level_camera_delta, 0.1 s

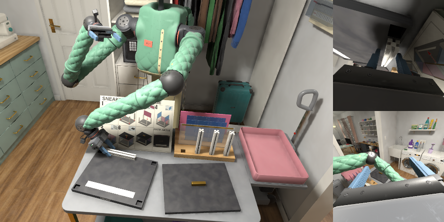R -264 364 1062, 58 7 -81, -79 -20 -58, 110. L -261 907 838, 60 79 -15, 24 0 97, 44. Base. Camera 1767, 3 59 80, 100 -5 0

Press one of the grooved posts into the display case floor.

R500500500500500500500 L500501500500500500469
